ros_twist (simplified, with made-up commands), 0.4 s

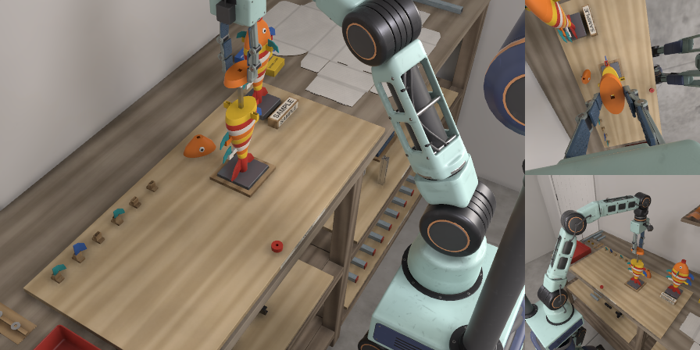R 551 -117 330, 0 1 -100, -100 2 0, 49. Base. Camera -76 821 1121, 37 -61 -70, -85 -52 0

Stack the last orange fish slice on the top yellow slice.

twist: {linear: {x: 0.006, y: -0.008, z: -0.001}, angular: {x: 0.00, y: 0.01, z: 0.01}}
gripper: {position: 0.045}
cmd_vel: {linear: {x: 0.000, y: 0.000}, angular: {z: 0.000}}
